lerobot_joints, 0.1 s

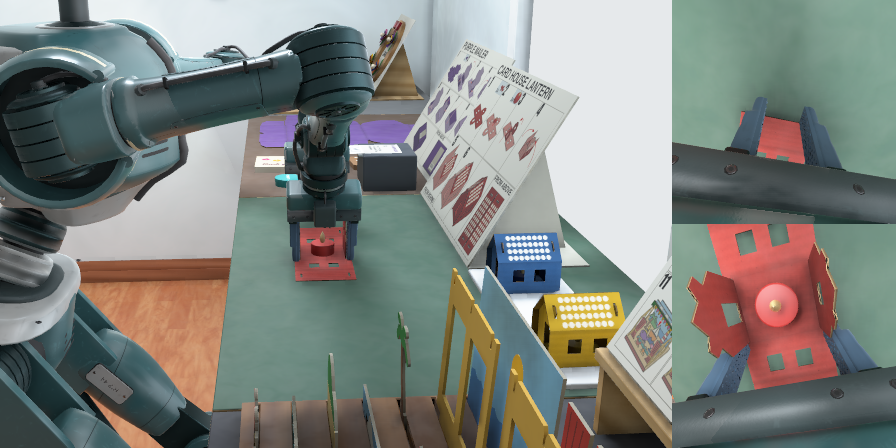R joints 104 8 -115 106 -83 47 3, 361 78 15, 0 30 -95, 100 -1 0, 74. L joints 75 65 -80 126 83 -90 -30, 359 253 29, 0 0 -100, 100 0 0, 35. Torso joints 298. Base. Camera 295 -1165 462, 7 95 -31, 100 -7 0
{"right_j1.pos": 104.2, "right_j2.pos": 8.4, "right_j3.pos": -115.1, "right_j4.pos": 105.7, "right_j5.pos": -82.8, "right_j6.pos": 47.1, "right_j7.pos": 3.2, "right_grip.pos": 67, "left_j1.pos": 74.7, "left_j2.pos": 65.5, "left_j3.pos": -80.2, "left_j4.pos": 125.8, "left_j5.pos": 82.6, "left_j6.pos": -90.3, "left_j7.pos": -30.0, "left_grip.pos": 31, "t1.pos": 297.6, "forward.pos": 0.0, "left.pos": 0.0, "turn_left.pos": 0.0}

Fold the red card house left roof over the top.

{"right_j1.pos": 103.4, "right_j2.pos": 7.8, "right_j3.pos": -116.1, "right_j4.pos": 105.3, "right_j5.pos": -83.9, "right_j6.pos": 46.5, "right_j7.pos": 3.7, "right_grip.pos": 67, "left_j1.pos": 73.4, "left_j2.pos": 63.7, "left_j3.pos": -81.6, "left_j4.pos": 125.3, "left_j5.pos": 79.5, "left_j6.pos": -90.5, "left_j7.pos": -28.6, "left_grip.pos": 31, "t1.pos": 296.9, "forward.pos": 0.0, "left.pos": 0.1, "turn_left.pos": 0.0}
